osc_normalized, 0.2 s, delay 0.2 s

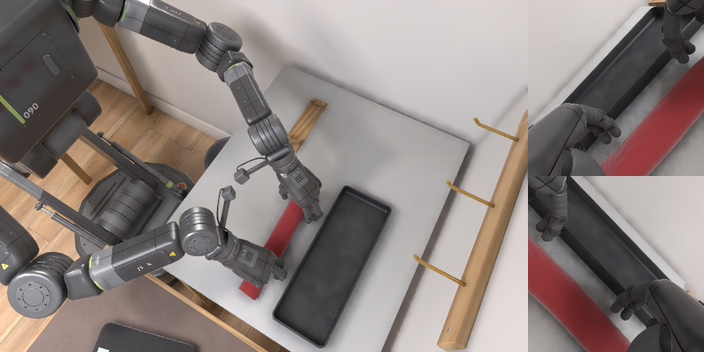R 605 -48 29, 2 0 -100, 98 17 2, 70, tips 15 4 124, 24 90 125, 6 89 125, -10 40 66, -21 39 59. L 615 125 28, 2 0 -100, -96 28 -2, 70, tips 15 -5 124, 23 -89 125, 6 -89 125, -10 -40 66, -21 -39 59. Base. Camera 741 -219 908, -24 38 -89, 88 48 -3

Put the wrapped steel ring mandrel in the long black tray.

[0.003, 0.000, -0.006, 0.000, 0.000, 0.000, -0.48, 0.000, 0.000, 0.000, 0.000, 0.000, 0.000, 0.000, 0.000, 0.000, 0.000, 0.000, 0.000, 0.000, 0.000, 0.000, 0.000, 0.000, 0.000, 0.000, 0.000, 0.000, -0.46, 0.000, 0.000, 0.000, 0.000, 0.000, 0.000, 0.000, 0.000, 0.000, 0.000, 0.000, 0.000, 0.000, 0.000, 0.000, 0.000, 0.000, 0.000]
